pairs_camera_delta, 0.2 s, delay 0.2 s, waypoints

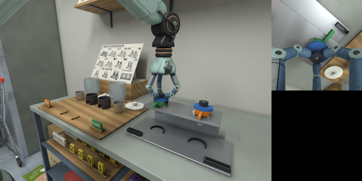R 99 23 532, 0 96 27, -87 -13 48, 28, tips 0 -21 132, 19 11 132, -19 11 132. Base. Camera 311, 0 -96 -26

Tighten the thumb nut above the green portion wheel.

position x=+0 y=+0 z=+0 rotation rx=+0.0 ry=+0.1 rz=+0.0 grip=-6 thumb thumb_x=+0 thumb_y=-2 thumb_z=-1 index index_x=-5 index_y=-3 index_z=+0 middle middle_x=+5 middle_y=-2 middle_z=+0 | base forward=+0 left=+0 turn_left=+0.0
